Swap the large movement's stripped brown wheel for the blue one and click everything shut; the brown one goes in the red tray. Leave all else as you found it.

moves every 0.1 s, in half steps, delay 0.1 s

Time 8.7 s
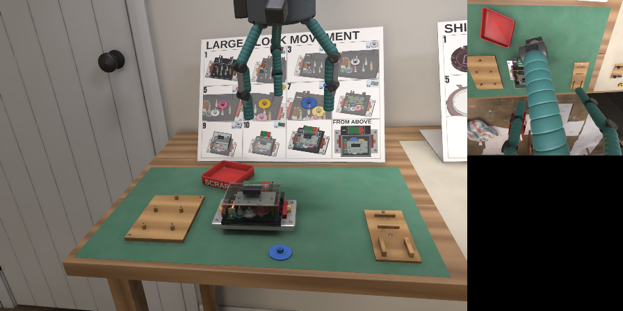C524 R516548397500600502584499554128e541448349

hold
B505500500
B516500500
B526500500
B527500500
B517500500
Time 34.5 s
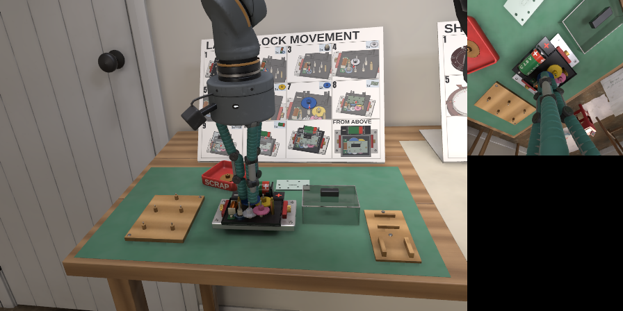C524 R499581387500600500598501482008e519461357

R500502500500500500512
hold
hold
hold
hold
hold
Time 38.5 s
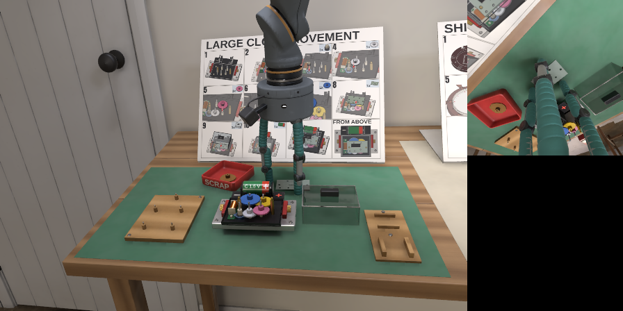C524 R518591414500600500599500484060e533474377

R500500500500500500460
R502502499500500500460
R502502499500500500490
R500502500500500500490
R500502500500500500490
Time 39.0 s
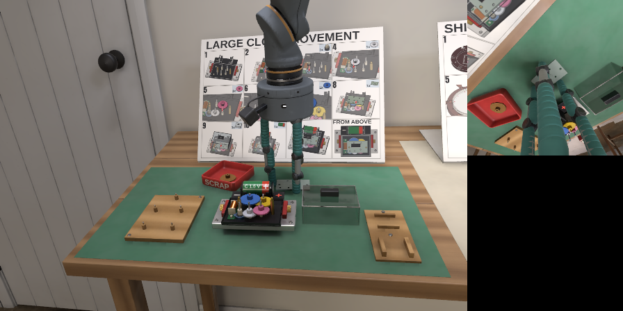C524 R518591414500600500599500484047e533473376

hold
R500490500
R500472500
R495456491
R486450476
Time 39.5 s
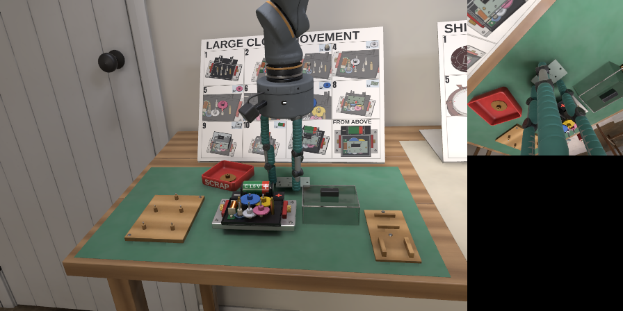C524 R518588414500600501599500484047e534471376

R473448458
R458450441499502498500
R450454427
R447458422
R449466421
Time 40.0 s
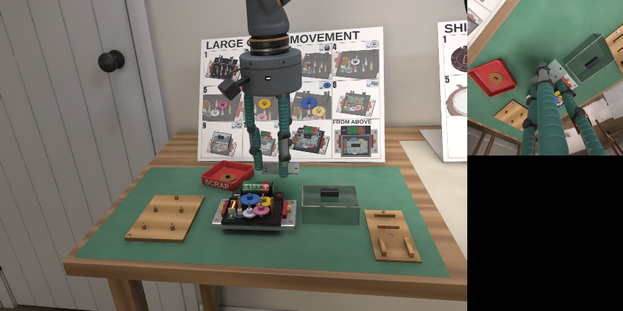C524 R510575401500600501598500483047e529459363

R450474423
R459492438
R474516464
R490530487
R499528498
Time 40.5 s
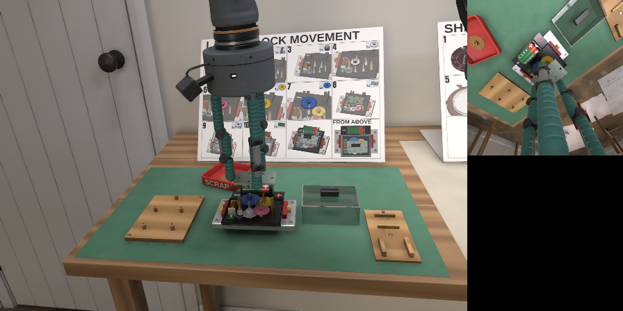C524 R499571383501600501599500483047e521453351

R500520500
R500516500
R500512500
hold
hold
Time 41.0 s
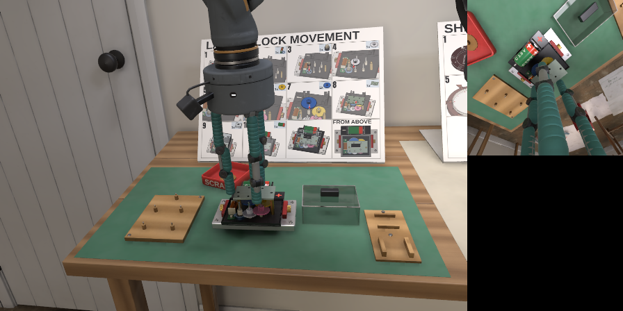C524 R498576383500600500598500483047e520456353

hold
R500502500501500502500
hold
R500504500
R500506500
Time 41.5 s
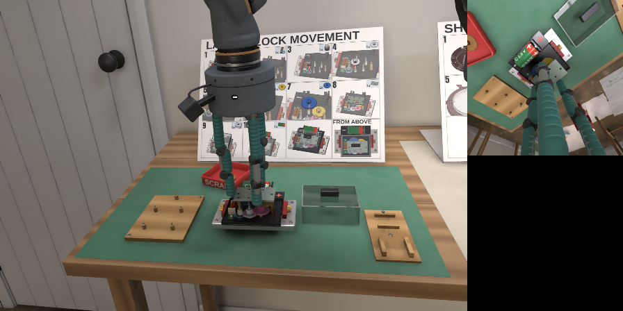C524 R499577383499600501598501483047e520456353

R500510500
R500510500
R500506500
hold
hold
R500508500
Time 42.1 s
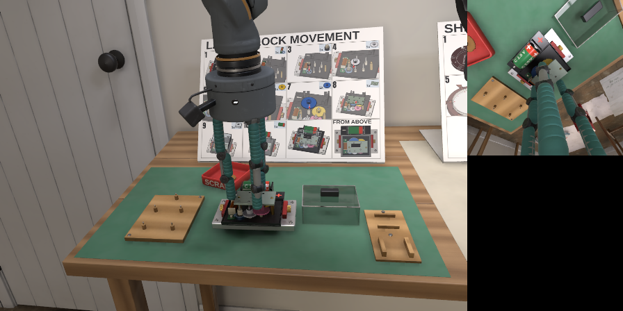C524 R499579383500600501598501483047e519457354

R500516500
R500522500
R500528500
R500528500
R500524500
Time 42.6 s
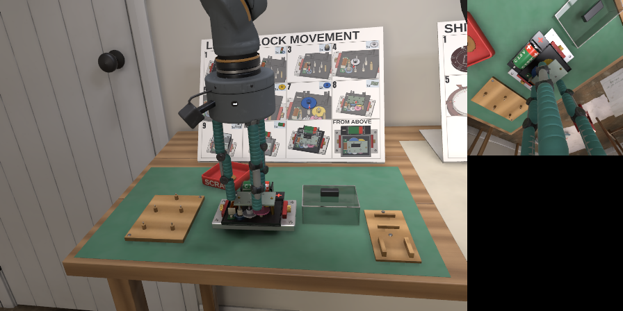C524 R498579383500600501598500483047e519458354

R500516500
R500504500
R500500500
R500496500
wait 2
R500496500498500501510
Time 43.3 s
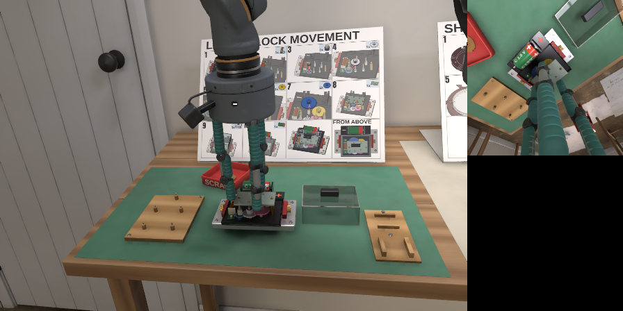C524 R498579383500600501598500482047e519457354

R500496500498500501508
hold
hold
R500492500
R500476500
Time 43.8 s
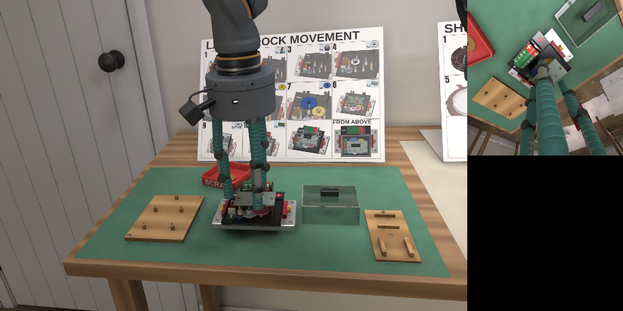C524 R498578383499600501598501482055e519457354

R514468501503500501500
R538470501508500502500
R560478504514500504500
R580488506516500504500
R592496506516500504500
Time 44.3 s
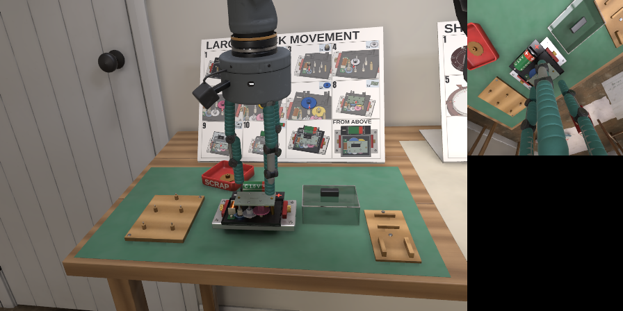C524 R504572384498600505598503483055e526450350

R597502507518500503500
R585508506515500502500
R565514503
R541514503502500499500
R518508503
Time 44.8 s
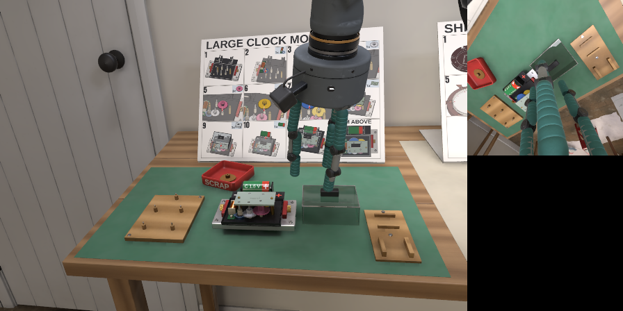C524 R528573386494598520598510484055e540445351

hold
hold
hold
R501500502
R501500502
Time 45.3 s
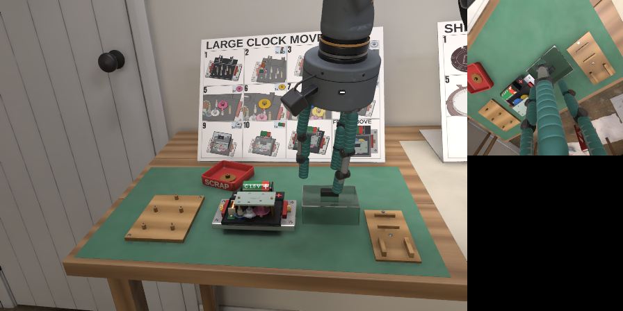C524 R531574386494598520598509484055e541446352

R501500502
R501500502
R501500502
hold
hold
R500508500492500498475
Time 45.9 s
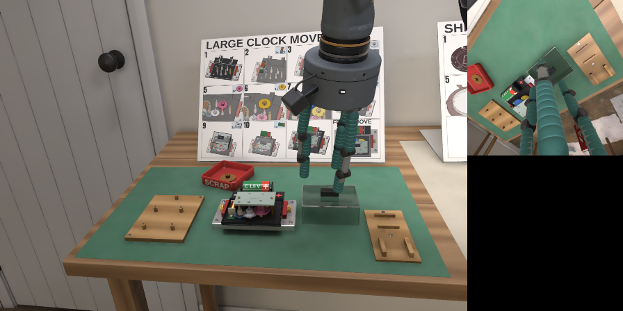C524 R531574386494598520598509484055e541446353

R499516503484500496500
R501526506477502493500e504522554
R499530503474502492500
R499528498481500495500
R498522497491500501500
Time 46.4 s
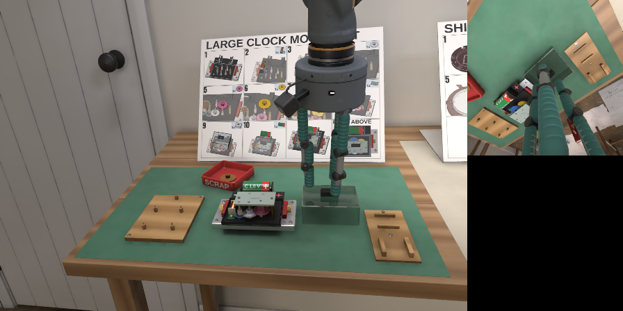C524 R531579387500600505598501482035e541450362

R498512497
R500504500
R500500500500500500500
hold
hold
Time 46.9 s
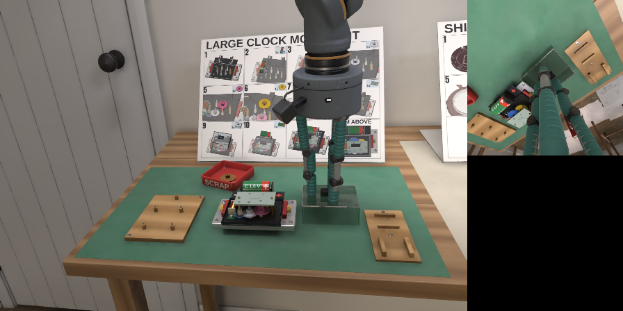C524 R531582387500600501598500482030e540453365

hold
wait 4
R500500500500500500470
hold
hold
hold
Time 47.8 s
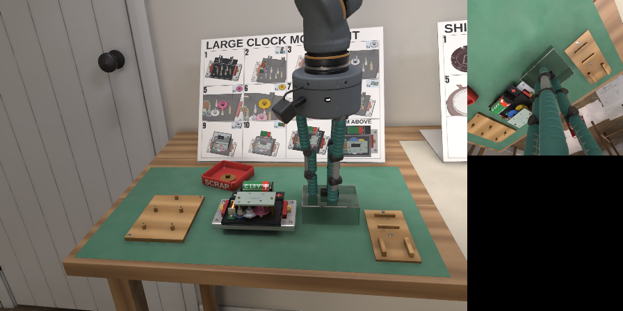C524 R531582387500600501598500482022e540453365

hold
hold
hold
hold
R499490498
